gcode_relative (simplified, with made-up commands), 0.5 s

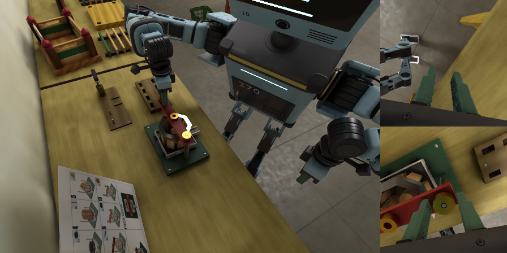R 365 -286 1001, 0 0 -100, -60 -80 0, 40. L 341 257 982, 0 0 -100, 99 -11 0, 24. Base. Camera 774 129 1566, -50 -35 -79, -60 80 3

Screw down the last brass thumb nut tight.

T1 G91 G1 X0.0 Y0.0 Z0.0 A0.0 B0.0 C-14.0 S3.1
